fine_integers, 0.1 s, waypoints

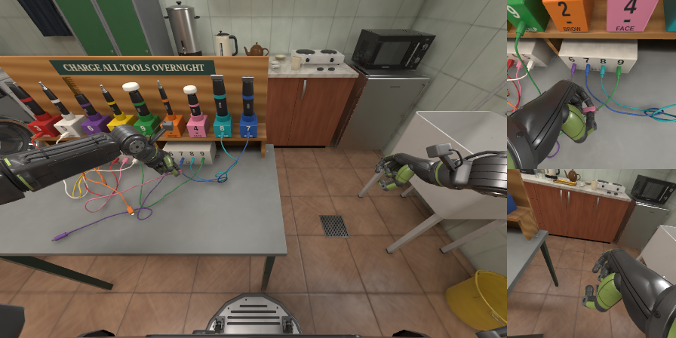R 439 -373 166, 16 43 -89, 96 -26 4, 16, tips 17 25 107, 17 69 108, 7 43 74, -10 40 66, -21 39 59. L 534 278 82, -13 -46 -88, -79 -48 37, 0, tips 14 -37 106, 18 -57 110, 7 -45 63, -10 -43 56, -22 -42 51. Base. Head 0 46. Camera 102 0 556, 69 0 -72, 0 -100 0
43914,-37304,16637,-22419,-17280,-5804,1590,1683,2524,10662,1699,6913,10776,654,4313,7377,-979,3987,6593,-2094,3949,5916,53398,27785,8209,23510,-12200,1341,0,1416,-3678,10563,1844,-5720,11040,654,-4453,6286,-1031,-4304,5609,-2206,-4193,5065,0,0,0,5,8011

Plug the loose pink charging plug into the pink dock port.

43896,-37279,16655,-22453,-17230,-5838,1591,1618,2490,10620,1699,6961,10787,655,4314,7387,-985,3978,6580,-2164,3948,5882,51529,28851,6655,22473,-15855,3031,10,2017,-5985,9035,2434,-3134,8930,656,-4459,6285,-1065,-4249,5592,-2135,-4103,5121,-3,-50,0,-17,7997
